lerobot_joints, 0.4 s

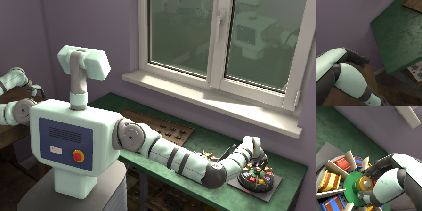R joints -21 75 26 86 81 -58 40, 373 -687 837, 0 -1 -100, 82 -57 0, 21, tips 10 22 104, 20 56 105, 4 56 105. L joints -33 75 55 128 104 -82 43, 356 457 970, 0 0 -100, -100 0 0, 81, tips 13 10 103, 18 -89 104, 3 -90 105. Torso joints 191. Base. Camera -833 -640 1782, 82 29 -49, 34 -94 1
{"right_j1.pos": -20.8, "right_j2.pos": 75.4, "right_j3.pos": 26.2, "right_j4.pos": 86.2, "right_j5.pos": 80.5, "right_j6.pos": -57.9, "right_j7.pos": 40.0, "right_grip.pos": 26, "right_thumb_x.pos": 10.1, "right_thumb_y.pos": 22.5, "right_thumb_z.pos": 103.8, "right_index_x.pos": 19.8, "right_index_y.pos": 55.9, "right_index_z.pos": 105.1, "right_middle_x.pos": 4.1, "right_middle_y.pos": 55.8, "right_middle_z.pos": 104.8, "left_j1.pos": -32.9, "left_j2.pos": 75.1, "left_j3.pos": 54.8, "left_j4.pos": 128.0, "left_j5.pos": 103.7, "left_j6.pos": -81.9, "left_j7.pos": 43.2, "left_grip.pos": 100, "left_thumb_x.pos": 12.7, "left_thumb_y.pos": 10.3, "left_thumb_z.pos": 103.3, "left_index_x.pos": 17.8, "left_index_y.pos": -89.0, "left_index_z.pos": 104.3, "left_middle_x.pos": 3.5, "left_middle_y.pos": -89.5, "left_middle_z.pos": 105.3, "t1.pos": 191.3, "forward.pos": 0.0, "left.pos": 0.0, "turn_left.pos": 0.0}

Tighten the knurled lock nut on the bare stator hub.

{"right_j1.pos": -20.6, "right_j2.pos": 76.1, "right_j3.pos": 25.3, "right_j4.pos": 86.9, "right_j5.pos": 78.0, "right_j6.pos": -59.5, "right_j7.pos": 47.5, "right_grip.pos": 7, "right_thumb_x.pos": 19.1, "right_thumb_y.pos": 57.5, "right_thumb_z.pos": 86.8, "right_index_x.pos": 17.8, "right_index_y.pos": 37.5, "right_index_z.pos": 98.2, "right_middle_x.pos": 4.2, "right_middle_y.pos": 38.2, "right_middle_z.pos": 96.8, "left_j1.pos": -32.9, "left_j2.pos": 75.1, "left_j3.pos": 55.0, "left_j4.pos": 128.0, "left_j5.pos": 103.8, "left_j6.pos": -81.9, "left_j7.pos": 43.2, "left_grip.pos": 100, "left_thumb_x.pos": 12.7, "left_thumb_y.pos": 10.3, "left_thumb_z.pos": 103.3, "left_index_x.pos": 17.8, "left_index_y.pos": -89.0, "left_index_z.pos": 104.3, "left_middle_x.pos": 3.5, "left_middle_y.pos": -89.5, "left_middle_z.pos": 105.3, "t1.pos": 191.3, "forward.pos": 0.0, "left.pos": 0.0, "turn_left.pos": 0.0}
